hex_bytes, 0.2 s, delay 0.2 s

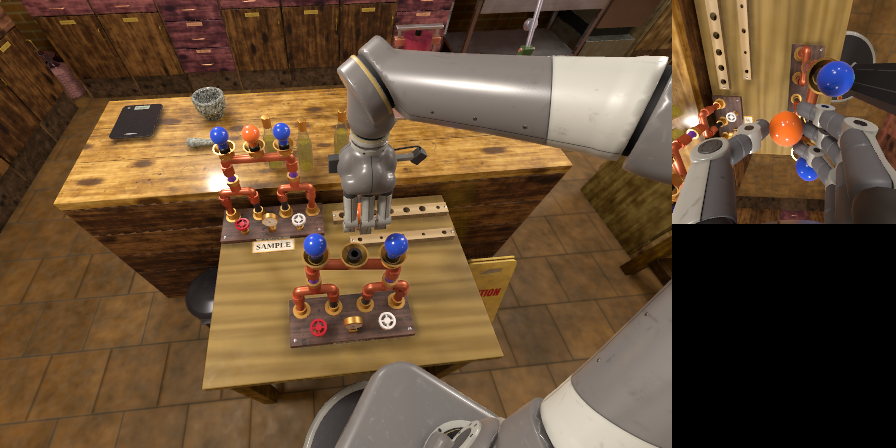R 51 499 381, 0 100 1, 10 1 -100, 42, tips 0 -31 176, 30 24 177, 0 35 179, -30 25 177. Base. Head 32 55. Camera 922, 0 82 57, 100 0 0

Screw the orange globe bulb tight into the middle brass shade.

7B88C7830803805739D2B8008127F98007ED7FE8008008008007ED7FE800800800800800
